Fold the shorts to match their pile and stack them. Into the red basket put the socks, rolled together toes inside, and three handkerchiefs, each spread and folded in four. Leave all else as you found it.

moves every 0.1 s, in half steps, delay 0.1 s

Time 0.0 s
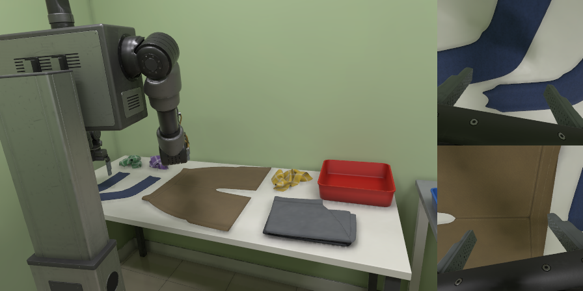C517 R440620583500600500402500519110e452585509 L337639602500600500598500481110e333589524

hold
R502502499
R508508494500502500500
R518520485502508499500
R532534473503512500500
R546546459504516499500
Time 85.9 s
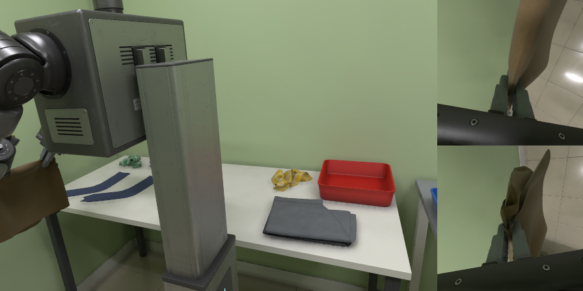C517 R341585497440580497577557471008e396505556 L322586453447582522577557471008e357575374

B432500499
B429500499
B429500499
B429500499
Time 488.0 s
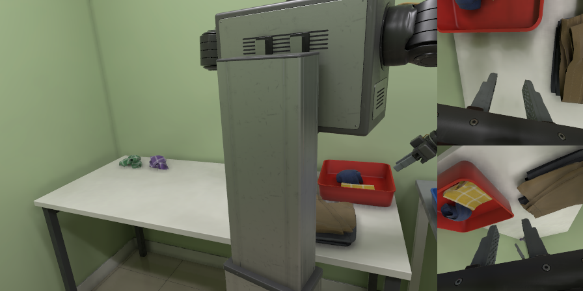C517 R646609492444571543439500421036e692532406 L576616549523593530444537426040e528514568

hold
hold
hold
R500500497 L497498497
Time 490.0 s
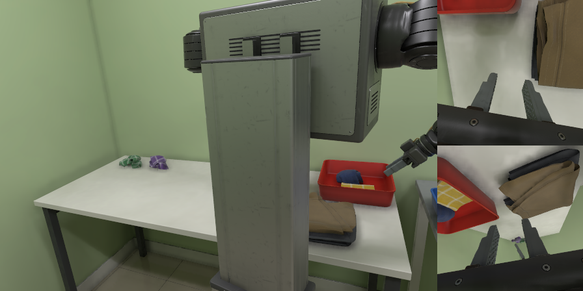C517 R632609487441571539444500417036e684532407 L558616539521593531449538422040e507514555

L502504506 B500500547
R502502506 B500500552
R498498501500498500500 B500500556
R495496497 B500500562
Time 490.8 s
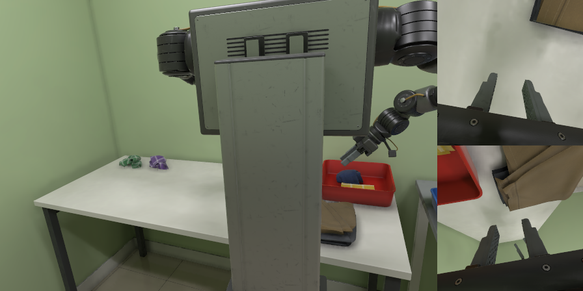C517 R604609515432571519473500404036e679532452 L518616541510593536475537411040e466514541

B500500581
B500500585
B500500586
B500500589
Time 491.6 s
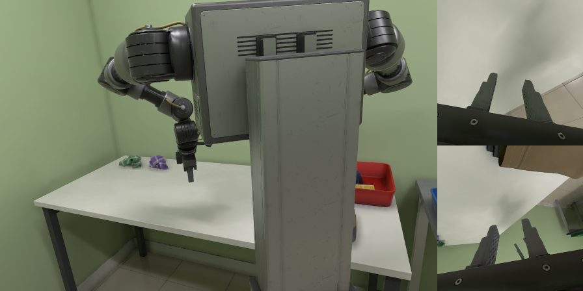C517 R544609538432571482525500403036e637532524 L456617518491593536523537410040e409514488

B500500589
B500500587
B500500584
B500500582
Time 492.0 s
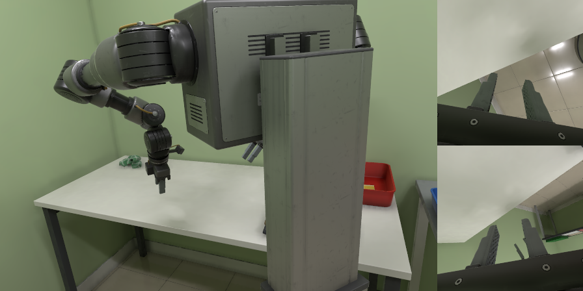C517 R512609537438571466548500412036e606532546 L432617495483593533545537419040e394514455

B500500580
B499500574
B499500573
B500500568
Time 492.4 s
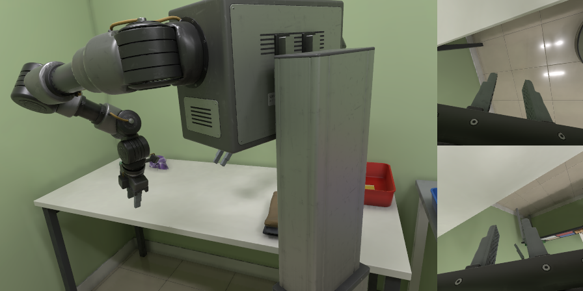C517 R485609529448571453567500425036e575532559 L416616471476593528562537431040e388514423

L503500500 B501500563
L501500502 B500500557
B500500552
B500500547
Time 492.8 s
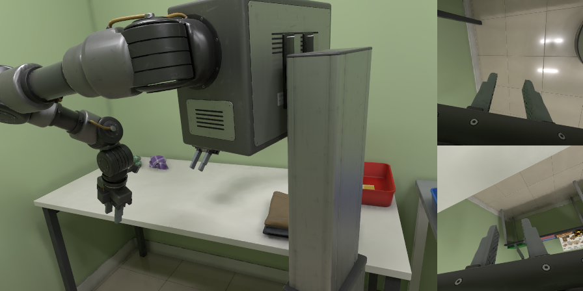C517 R467609520456571445578500437036e554532564 L409617451471593524572537442040e388514404

R503498500 B500500541
B500500534
L501500502 B500500528
R501500502 B500500522
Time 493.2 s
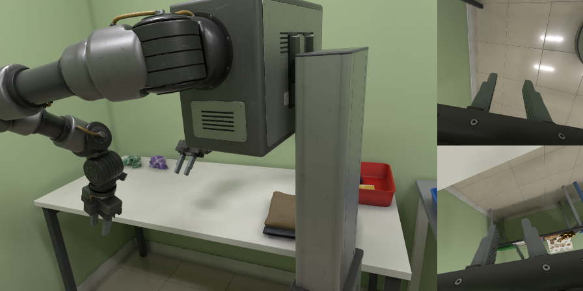C517 R454609511463571440585500448036e533532566 L405616435468593520579537452040e391514384

B500500516
R503500503 L500500503 B500500509
B501500503
L501498502 B505500500
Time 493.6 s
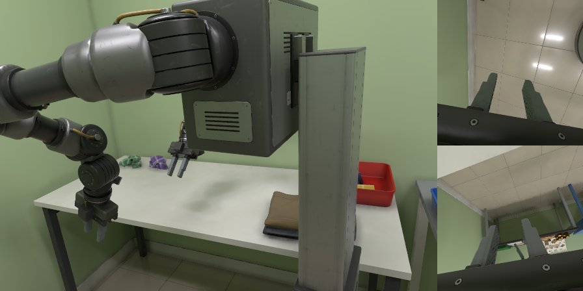C517 R450609508466571438587500451036e529532566 L404617430468593519581537455040e392514380

B512500499
B520500499
B528500499
L494504502 B534500500
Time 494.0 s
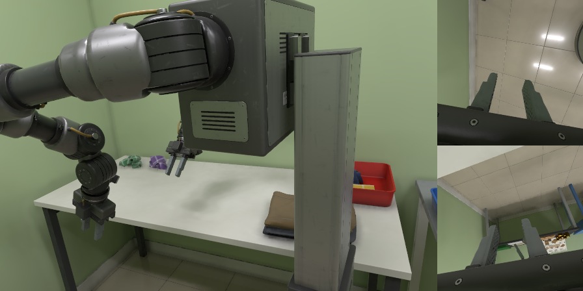C517 R445609511466571439587500451036e522532569 L399616433467593519581538455040e385514384

B540500500
B547500500
B553500500
B557500500
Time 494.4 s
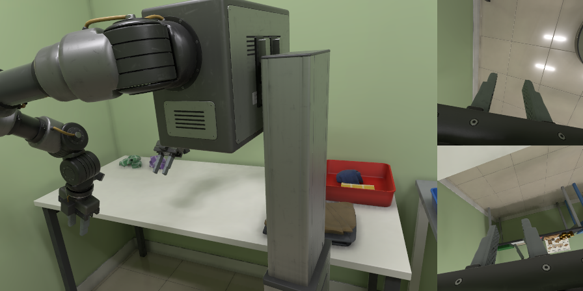C517 R430609519466571438587500451036e506532579 L384616442467593519581538455040e369514393

B562500500
B566500500
B569500500
B572500500
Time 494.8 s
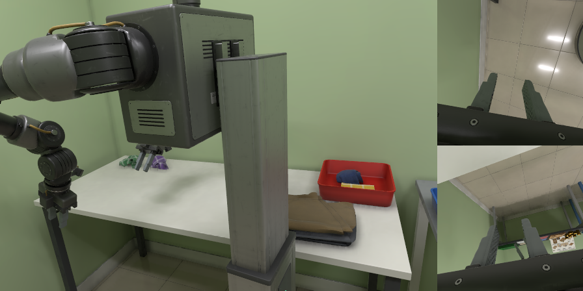C517 R407609532466571438587500451036e482532592 L361616454468593519581537455040e345514406

B573500500
B574500500
B575500500
B574500501
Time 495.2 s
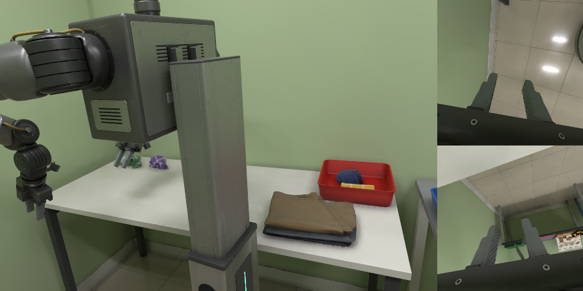C517 R380609547466571438587500451036e455532607 L334616469468593519581537455040e319514421

B573500501
B572500500
B570500500
B567500500
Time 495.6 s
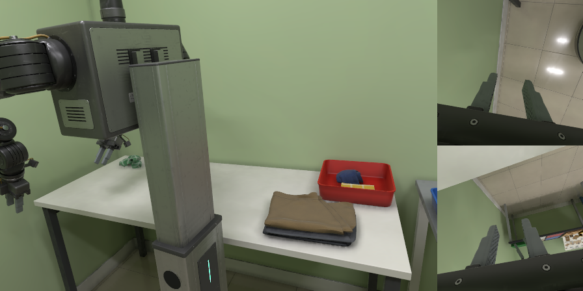C517 R357609560466571438587500451036e435532618 L311617482468593518581537455040e299514432

B563500500
B557500500
B553500501
B547500501
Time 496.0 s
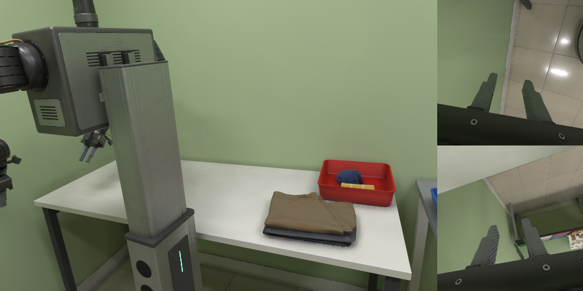C517 R331609574466571438587500451036e408532633 L285617497468593518581537455040e271514447

B542500500
B535500500
B528500500
R503498497 B521500500
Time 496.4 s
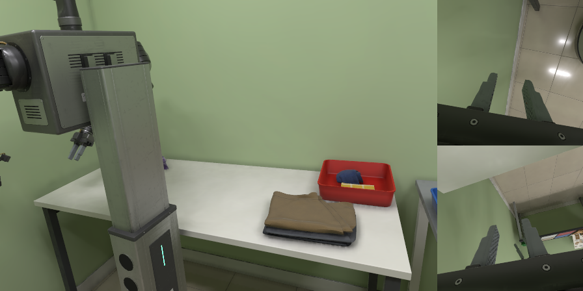C517 R316609582466571438588499452036e394532641 L270617505468593518581537455040e258514454

B514500500
B507500500
B502500497
B501500492
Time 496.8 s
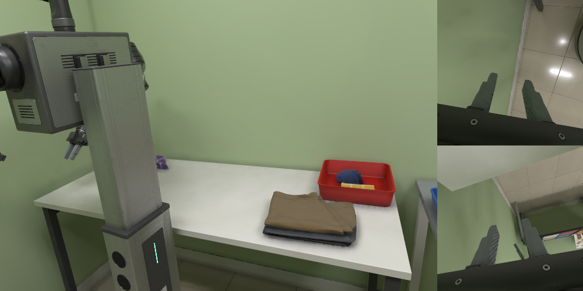C517 R312609585466571438587500452036e391532643 L266617507468593518581537455040e254514457

B502500485
B503500477
R500502503500502500500 B504500469
L500500503 B506500462
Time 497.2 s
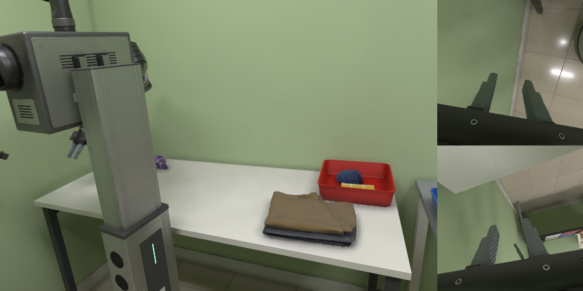C517 R315609588464571440586500448036e396532643 L267616512468593520579537452040e253514462

R503500503 L503500503 B507500457
B508500451
B509500445
B510500438
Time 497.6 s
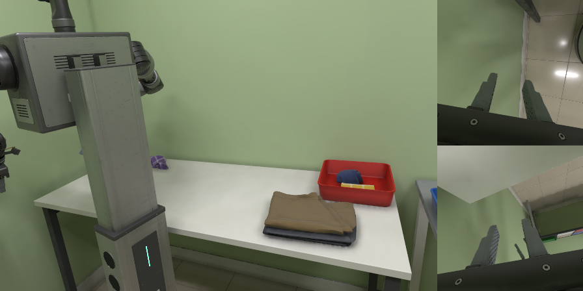C517 R327609600455571446577500436036e418532643 L268616532471593524572537441040e247514488

R501500502 B510500433
B511499429
L501498502 B512499425
B513499421
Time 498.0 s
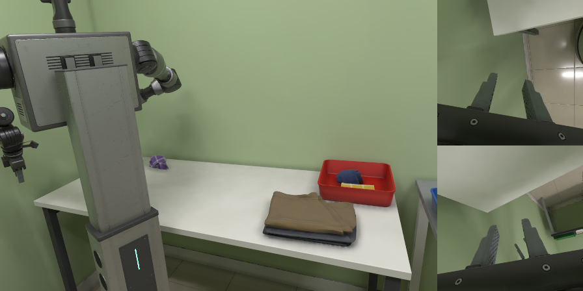C517 R347609614445571456563500422036e445532637 L275617558477593529559537428040e246514520

B513499418
B514499416
R502500499 B514499414
B514499412
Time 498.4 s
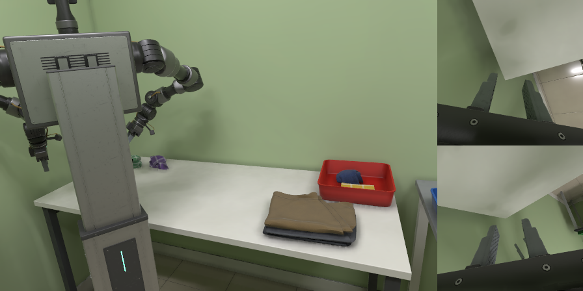C517 R373609625437571470543500410036e474532624 L290616588484593534541537417040e253514558

B514499410
B515499410
B514499412
B514499413
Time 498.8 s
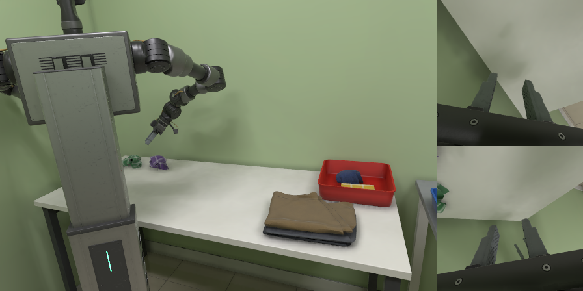C517 R403609629431571487519500402036e501532603 L314616615493593537518537409040e270514595

B514499413
B514499416
L502500499 B513499419
B512499422
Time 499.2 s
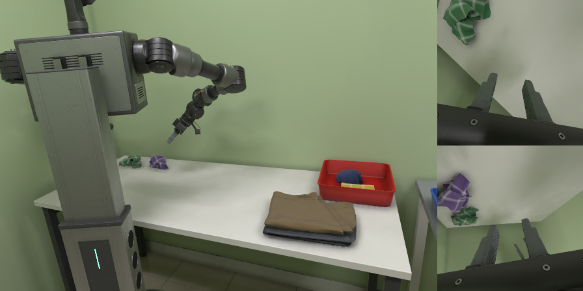C517 R429609627430571502497500400036e517532584 L339616632501593537498537407040e288514619

B512499426
B511499431
B510499436
B510499441
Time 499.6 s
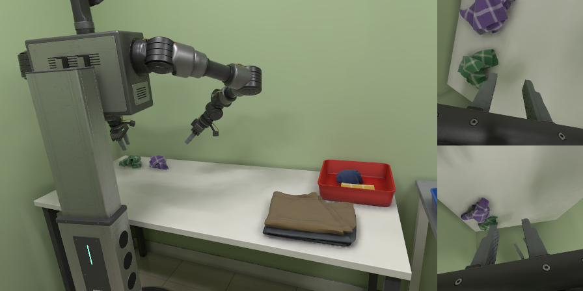C517 R453609619432571517475500403036e530532558 L367617643509593536478537410040e315514641

B509499447
R498500501 L497500500 B508500454
B506500459
B505500466
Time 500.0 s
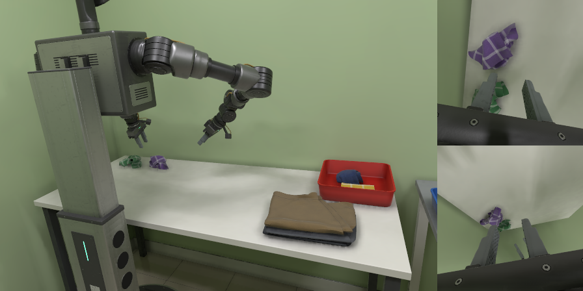C517 R470609610435571528460500408036e536532538 L388617648515593534464537414040e337514654

R497498500 B504500472
L497498500 B504500480
B502500487
hold
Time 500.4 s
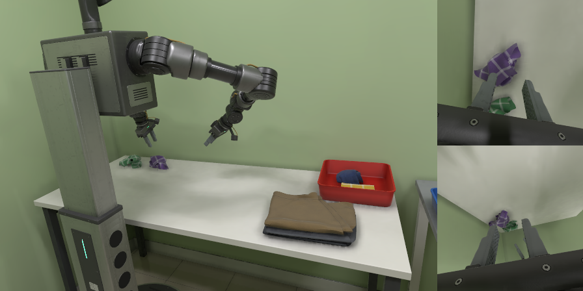C517 R478609604438571533453500412036e538532527 L400616649518593533457537418040e349514660

L497500500
R497498500
hold
hold
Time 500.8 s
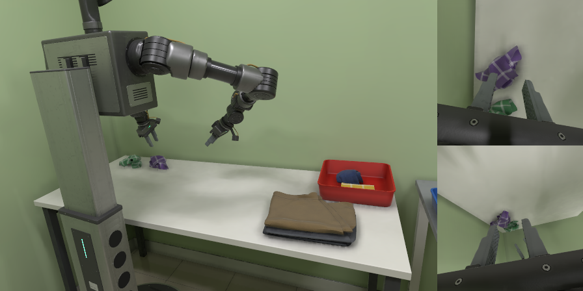C517 R479609604438571534452500412036e538532526 L400616649518593533456537418040e350514660

hold
R471514519503506497484 L493500501493496495500
R440528537506510495500 L483498501488490492500
R416536549506514492500 L474498501483488489500
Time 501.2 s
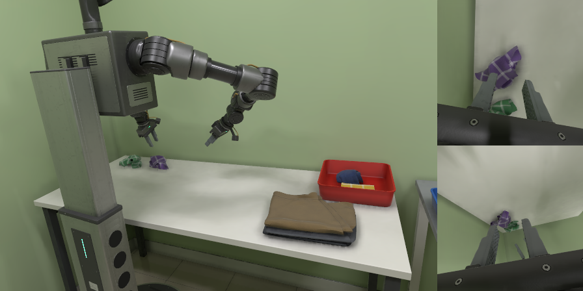C517 R478610605439571535451501413036e537533527 L400616649518593532457537417040e348514660

R416534552506514492500 L474498501483488489500
R419536550506514492500 L476498502481488490500
R423538549508514491500e455550549 L480498501481488490500
R425538547509514492500e449548548 L480498501483488489500
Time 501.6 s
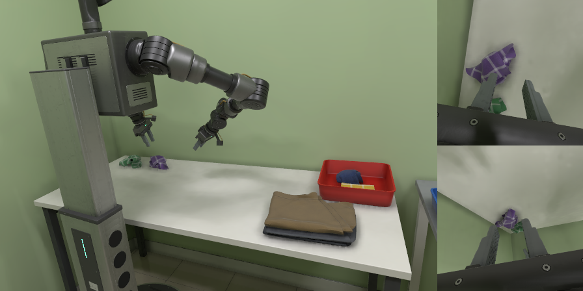C517 R459618616447572544443508418025e528546538 L395616649523595521468528409040e332514661

R422538547509514492500 L479498500483488489500
R421536548506514492500 L476496499483488489500
R419536550506516492500 L476498502481488490500
R420536551508516491500 L478498502483488489500
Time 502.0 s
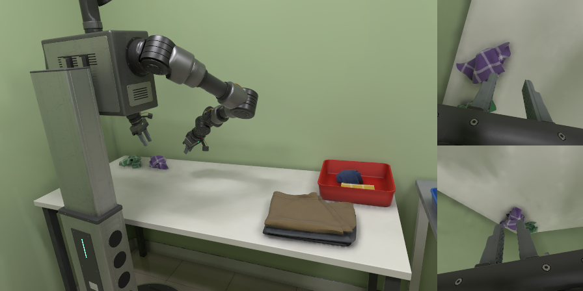C517 R444625626455573552436515424020e515556547 L391615649529595512478519404040e320514659

R423536549508514491500 L480496501484488490500
R425534547508514491500e421542543 L479496500484488490500
R424536546508514494500e415538542 L479496500481488490500
R421536548508514494500 L477498501481488490500
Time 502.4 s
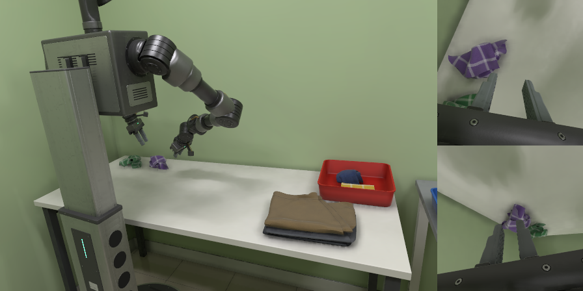C517 R431631634464572559431522431020e504563553 L387615649534594505486510402040e312515658

R425536547506514492500 L478498502484490490500
R443540548505510493500 L484502503489494491500
R466546544 L491508502
R482548544 L496512501498500494500
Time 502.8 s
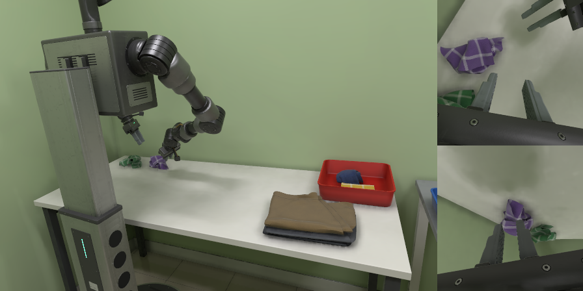C517 R416640645473571565426528438020e482570562 L383615650541591497493500400040e303516655

R487546540 L498512501500500494500
R492530528
R495512512 L496502501
hold
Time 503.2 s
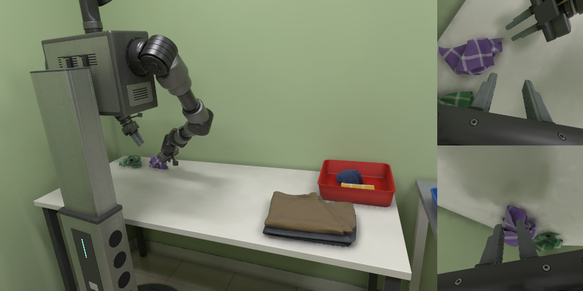C517 R413647652472571565426528438020e474571565 L382617650544590497493500400040e301517654

hold
hold
hold
hold
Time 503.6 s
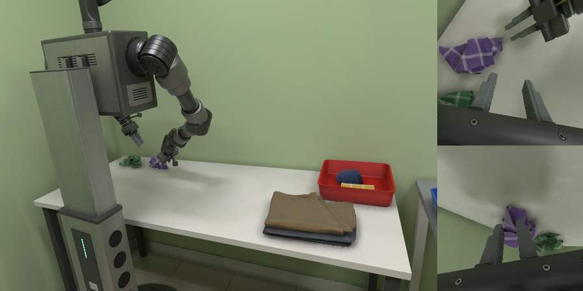C517 R413648652473571565426528438020e473571565 L382617650544590497493500400040e301517654

R501500502 L501502502
hold
hold
hold
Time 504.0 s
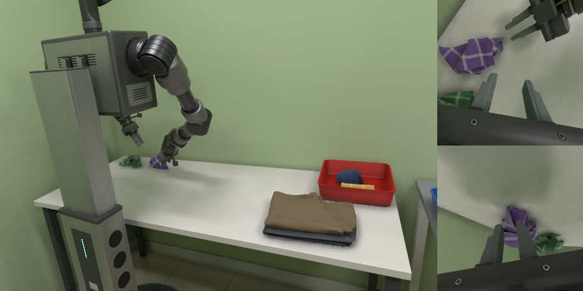C517 R413648652473571565426528438020e473571565 L382617651544590497493500400040e301517654

hold
hold
R492516512500500500496
R487532524
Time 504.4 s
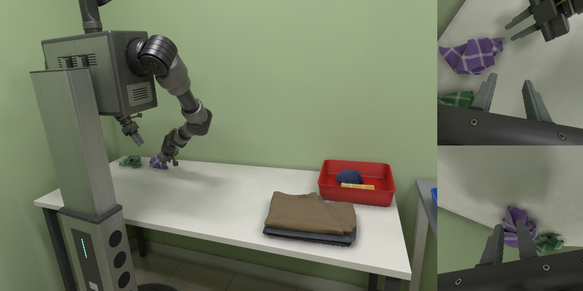C517 R413648652473571565426528438020e473571565 L382617650544590497493500400040e301517654

R480542532
R483538533
R490524522
hold
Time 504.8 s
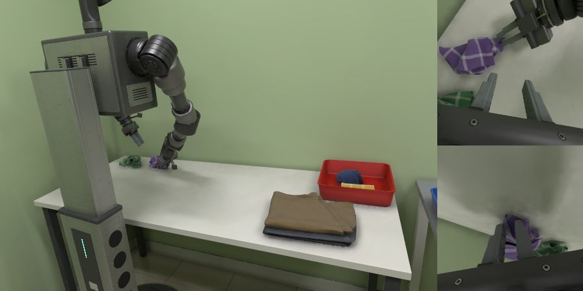C517 R410655658472571565426528438016e460571568 L382617651544590497493500400040e301517654

hold
hold
hold
hold
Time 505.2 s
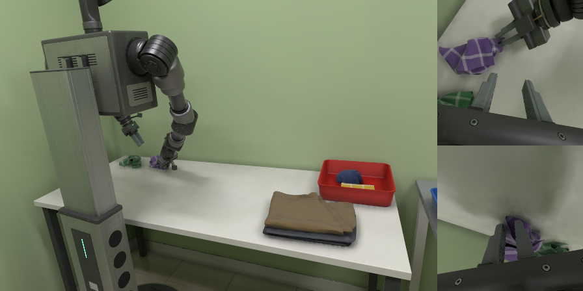C517 R410656659472571565426528438016e457571569 L382617650544590497493500400040e301517654

hold
R500500500500500500492
R500500500500500500492
R500500500500500500492
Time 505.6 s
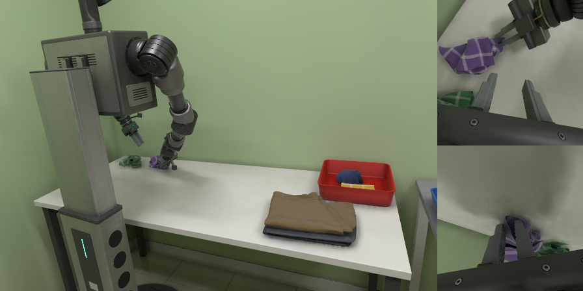C517 R410656659473571565426528438010e457571569 L382617651544590497493500400040e301517654

R499500498500500500489
hold
hold
hold
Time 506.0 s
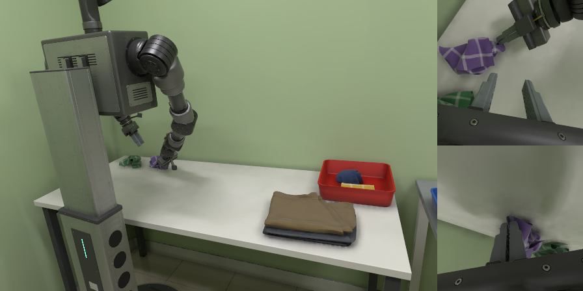C517 R410656659473571565426528438002e457571569 L382617651544590497493500400040e301517654

hold
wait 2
R506474495498498501500 L502498493499500498500
R512450493497496500500e572486505 L503496487497502497500
R518436490494494500500e585476507 L503494485499502496500
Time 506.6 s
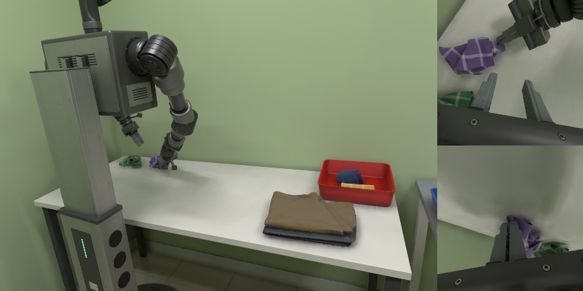C517 R410655658472571565426527438002e459571569 L382617650544590497493500400040e301517654

R515436487494494500500e572474508 L504494483499502496500
R515436487493494501500 L503496485499502496500
R515436487494494500500 L503496485498502494500
R517436486493494501500 L504498486498504491500
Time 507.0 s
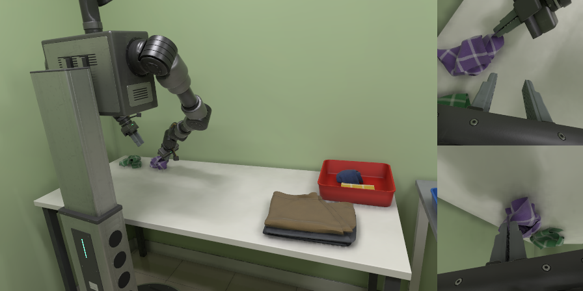C517 R413642656470573561429526435002e474566570 L383616647546588495492499400040e300518653

R519434482493492501500 L508498485497506487500
R522432479493492501500 L511498485496506485500e486506493
R522434479492492499500 L512496487494506484500e489506493
R522434479492492499500 L512496487496506483500
